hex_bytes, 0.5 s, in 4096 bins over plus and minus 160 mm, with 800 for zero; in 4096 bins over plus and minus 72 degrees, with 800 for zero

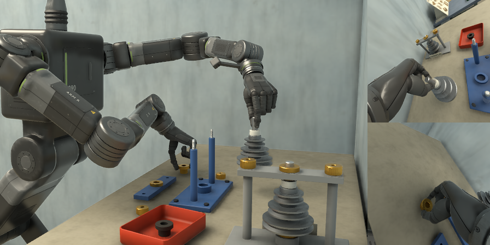R -1 340 1279, 2 100 1, 97 -2 25, 19, tips 16 22 124, 15 68 125, 7 45 63, -10 43 56, -22 41 51. L 191 170 1077, 1 100 -9, -16 9 98, 1, tips 17 -37 124, 16 -60 125, 7 -45 63, -10 -43 56, -22 -42 51. Base. Camera 1168, 0 15 99, 100 1 0

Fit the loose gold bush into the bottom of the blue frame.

67779C6D48037FD880F477F57A48267F084A8278008008008008008007FB80C801800800800800800800FFF800800800800800800800800800800800800800800800800800800
